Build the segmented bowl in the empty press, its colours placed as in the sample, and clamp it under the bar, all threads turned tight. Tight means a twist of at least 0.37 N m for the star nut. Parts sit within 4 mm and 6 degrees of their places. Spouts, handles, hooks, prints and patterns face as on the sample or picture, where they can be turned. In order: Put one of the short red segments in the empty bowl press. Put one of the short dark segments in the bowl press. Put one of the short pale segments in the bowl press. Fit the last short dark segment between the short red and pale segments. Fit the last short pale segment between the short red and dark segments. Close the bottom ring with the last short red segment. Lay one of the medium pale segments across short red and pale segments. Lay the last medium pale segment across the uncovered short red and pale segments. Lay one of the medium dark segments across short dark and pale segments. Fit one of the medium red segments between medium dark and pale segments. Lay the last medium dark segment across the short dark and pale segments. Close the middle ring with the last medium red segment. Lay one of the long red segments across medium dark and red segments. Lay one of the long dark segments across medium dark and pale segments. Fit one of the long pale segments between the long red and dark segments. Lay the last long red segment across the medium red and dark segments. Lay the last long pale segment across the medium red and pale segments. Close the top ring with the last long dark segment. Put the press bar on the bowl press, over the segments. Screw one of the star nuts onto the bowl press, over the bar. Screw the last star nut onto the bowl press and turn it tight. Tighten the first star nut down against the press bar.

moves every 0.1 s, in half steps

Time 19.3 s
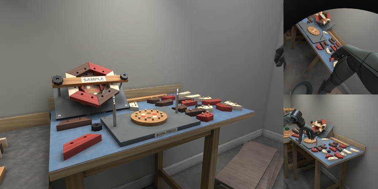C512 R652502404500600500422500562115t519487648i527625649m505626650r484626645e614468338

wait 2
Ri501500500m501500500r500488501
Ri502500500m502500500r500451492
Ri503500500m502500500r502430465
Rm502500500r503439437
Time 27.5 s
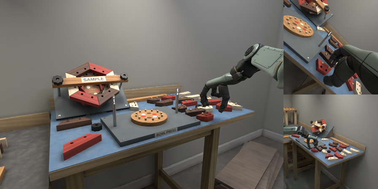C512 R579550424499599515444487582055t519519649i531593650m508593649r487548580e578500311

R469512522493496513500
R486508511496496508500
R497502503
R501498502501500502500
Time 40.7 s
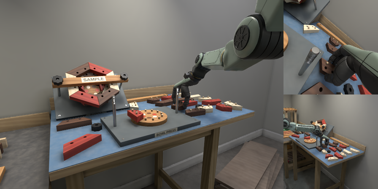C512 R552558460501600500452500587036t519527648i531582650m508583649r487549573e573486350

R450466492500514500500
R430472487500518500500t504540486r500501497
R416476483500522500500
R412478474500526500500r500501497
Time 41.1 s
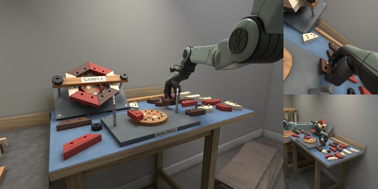C512 R538551457501600500464500593036t519527648i531582650m509583650r487550570e567489345

R415478466500528500500
R423480452500528500500
R428482445500526500500r500501499
R438488442498524501500
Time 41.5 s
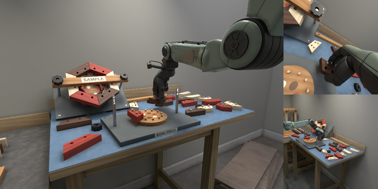C512 R520547447501600500485500599036t519527648i531582650m509583650r487551568e560492337

R450496445498520501500
R462506453500516500500
R473510463500512500500
R480512472498510501500
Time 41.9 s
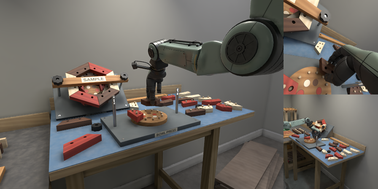C512 R511547436501600501498499600036t519527648i531582650m509583650r487551568e557494330

R488510482498506501500
R492506491
hold
hold
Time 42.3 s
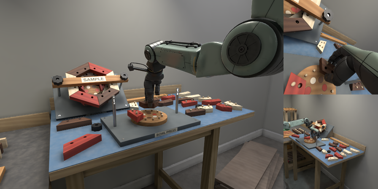C512 R509549434500600500501500600036t519527648i531582650m509583650r487551568e557494329

hold
hold
R500504500500504500500
R500508500500506500500
R498508501
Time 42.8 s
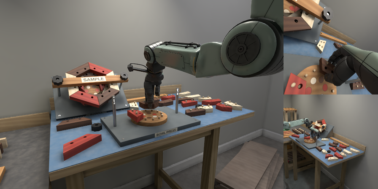C512 R509550434500600500503500600036t519527648i531582650m509583650r487551568e556494329

R498506501
R500508500
R502510499
R502512499
